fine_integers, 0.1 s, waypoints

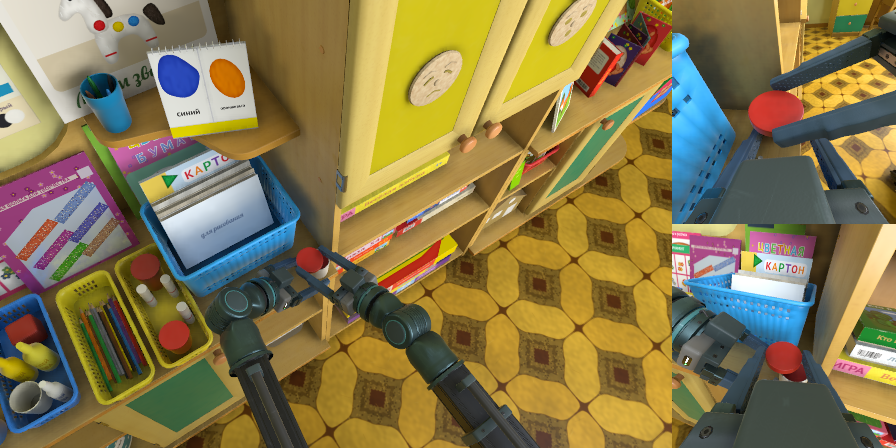R 808 -97 80, 92 22 -32, 24 -97 1, 53. L 814 -97 20, 15 -81 -57, -98 -19 0, 64. Camera 448 128 996, 39 -30 -87, -55 -83 4
80804,-9687,8001,-24289,-2948,-17483,5308,81441,-9699,2003,18139,-15038,9523,6400

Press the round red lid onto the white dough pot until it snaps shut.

80780,-9707,7981,-24326,-2835,-17549,4400,81518,-10240,1822,18148,-15181,9378,6400
